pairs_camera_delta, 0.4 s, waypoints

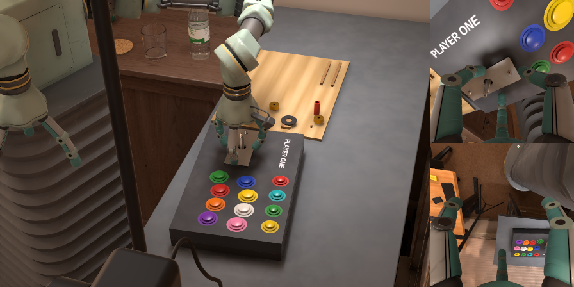R -330 21 1213, 4 79 62, 67 -48 57, 142, tips 0 -82 147, 71 41 147, -71 41 147. L 52 11 1509, 4 79 62, -24 61 -76, 64, tips 0 39 146, 35 -20 147, -34 -20 147. Base. Camera 1022, -5 -79 -61

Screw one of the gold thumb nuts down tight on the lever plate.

R: position x=+0 y=+0 z=+0 | L: position x=+19 y=-46 z=-12 rotation rx=-0.4 ry=-10.5 rz=-8.5 grip=-31 thumb thumb_x=+0 thumb_y=-11 thumb_z=-1 index index_x=-13 index_y=+7 index_z=-2 middle middle_x=+13 middle_y=+8 middle_z=-3 | base forward=+0 left=+1 turn_left=+0.0
